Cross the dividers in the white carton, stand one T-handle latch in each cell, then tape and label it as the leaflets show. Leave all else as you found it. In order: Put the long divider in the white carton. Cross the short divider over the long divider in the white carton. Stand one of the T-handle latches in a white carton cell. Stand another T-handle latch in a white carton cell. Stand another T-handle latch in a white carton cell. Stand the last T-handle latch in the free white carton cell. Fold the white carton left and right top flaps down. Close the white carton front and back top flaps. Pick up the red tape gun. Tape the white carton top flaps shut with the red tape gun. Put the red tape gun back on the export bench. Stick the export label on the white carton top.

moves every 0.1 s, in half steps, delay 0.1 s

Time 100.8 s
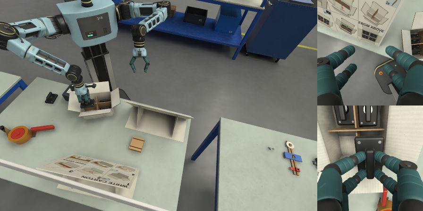C554 R403717409501600495522495403010t519486630i519513631m481513631r481487631e341616419 L488675442504591458401500490049t519533631i519467631m481467631r481533631e522626533

R498572500
R498584500
R500586502
R499582504e560528484
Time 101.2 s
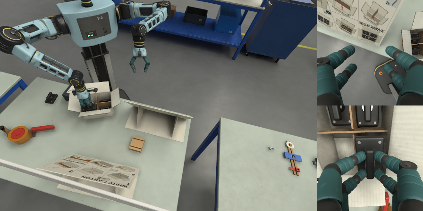C554 R403729408500600496522496403010t519486630i519513631m481513631r481487631e347621416 L489675442504591458401500490049t519533631i519467631m481467631r481533631e522626533

R499570504e568506491
R497556503e575492497
R497538503e564490500
R497522503e545494501
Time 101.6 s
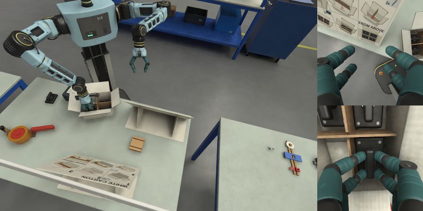C554 R403739409501600496522495403010t519486630i519513631m481513631r481487631e357622415 L489675442504591458401500490049t519533631i519467631m481467631r481533631e522626533

R498510501e522494502
hold
hold
hold
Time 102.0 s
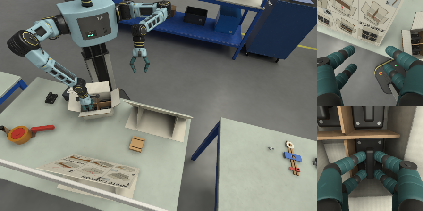C554 R403740409501600495522495403010t519486630i519513631m481513631r481487631e360621415 L489675442504591458401500490049t519533631i519467631m481467631r481533631e522626533

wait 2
Rt500508497i500486494m500486494r500514494
R500496502t500503499i500495498m500495498r500505498
R500488502t500499500i500501500m500501500r500499500
R500476502t500497500i500503500m500503500r500497500e479494501
R500452502t500495500i500505500m500505500r500495500e452492502
R500428502t500489500i500511500m500511500r500489500e428486506
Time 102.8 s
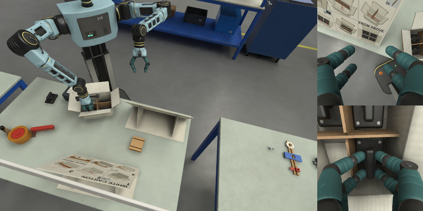C554 R403738409501600495522495403015t519484630i519515631m481516631r481484631e357620415 L489675442504591458401500490049t519533631i519467631m481467631r481533631e522626533

R499404504t500492501i500509500m500509500r500491500e424476514
R500390502
R500388502
R500396502
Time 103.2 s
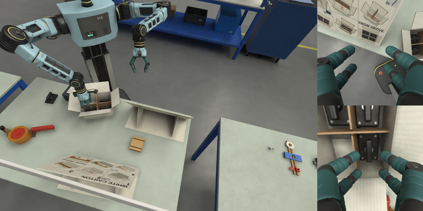C554 R403722409501600495522495403033t519475631i519525631m481525631r481475631e346615418 L488675442504591458401500490049t519533631i519467631m481467631r481533631e522626533

R500418502
R499442504
R500466502
hold
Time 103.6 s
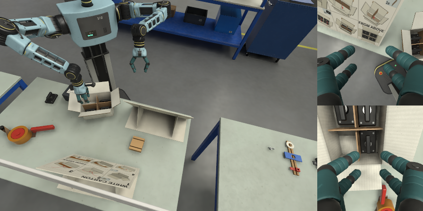C554 R403712409501600495522495403033t519475631i519525631m481525631r481475631e341611421 L489675442504591458401500490049t519533631i519467631m481467631r481533631e522626533

hold
hold
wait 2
R498496500499502498500
R495492497499506496500e481510501
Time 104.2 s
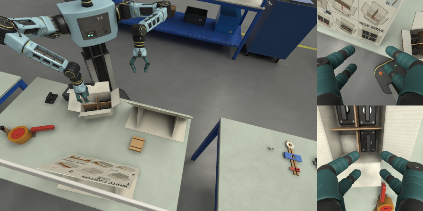C554 R403710409501600495522495403033t519475631i519525631m481525631r481475631e341611421 L489675442504591458401500490049t519533631i519467631m481467631r481533631e522626533

R490488489498510491500e464518503
R484484483499516487500e449526507
R479480476498520483500e432534514
R474476473499526479500e418544520
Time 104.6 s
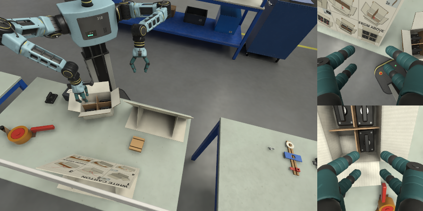C554 R402709407505600494516494402033t519475631i519525631m481525631r481475631e333614423 L489675442504591458401500490049t519533631i519467631m481467631r481533631e522626533

R471474470500530477500e411558527
R469472469499534473500e402572537
R465472468500538469500e401588547
R462474470499542465500
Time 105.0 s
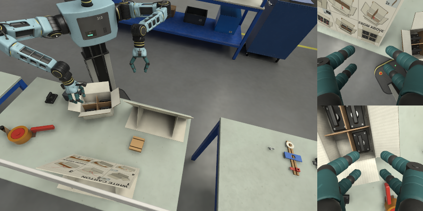C554 R397704402517598492499492400033t519475631i519525631m481525631r481475631e317624428 L488675442504591458400500490049t519533631i519467631m481467631r481533631e522626533

R460476471501544463500
R459482475502546461500
R462486480502550459500
R467490485505552458500e456652598
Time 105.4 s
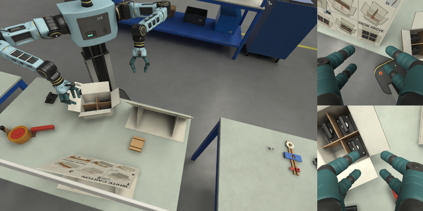C554 R391701397535593487474496403034t519475631i519525631m481525631r481475631e303645441 L488675442504591458400500490049t519533631i519467631m481467631r481533631e522626533

R470496490507552456500e479656604
R470502494509552457500e503658610
R463516501512554462500e526656616
R444532508515558473500e543644623
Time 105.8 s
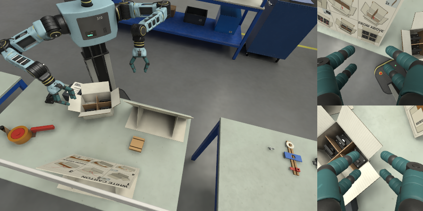C554 R387700394551583478449509414034t519475631i519525631m481525631r481475631e302670458 L488675442504591458400500490049t519533631i519467631m481467631r481533631e522626533

R412556521519564488500e553626631
R372580539527570507500e556602642
R335598565536574522500e555574648
R309606593543576534500e555548648
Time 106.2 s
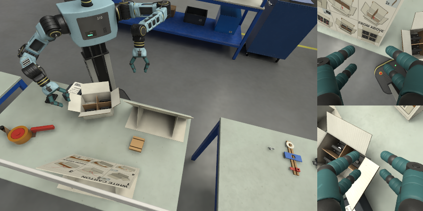C554 R372709397548583470425521438034t519475631i519525631m481525631r481475631e310688480 L488675442504591458401500490049t519533631i519467631m481467631r481533631e522626533

R300600618550576540500e552528643
R308588638551572542500e549512630
R328570646550566540500e547500613
R356552645546556537500e542492595
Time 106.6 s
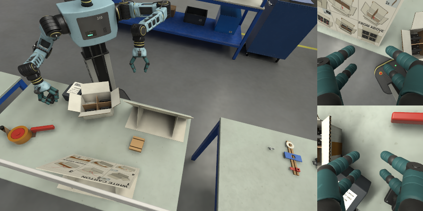C554 R342724415521595478404517478034t519475631i519525631m481525631r481475631e319691502 L488675442504591458401500490049t519533631i519467631m481467631r481533631e522626533

R384534629542548531500e534488575
R415520606533536525500e525488554
R444510574522524518500e516490535
R468504543514514512500e508496518
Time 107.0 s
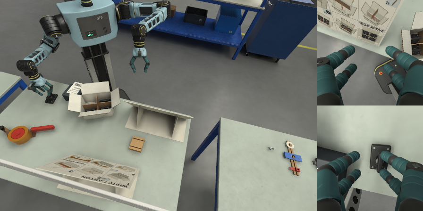C554 R324730435504600496400504505034t519475631i519525631m481525631r481475631e324689513 L489675442504591458401500490049t519533631i519467631m481467631r481533631e522626533

hold
hold
R498500501502500500500
hold
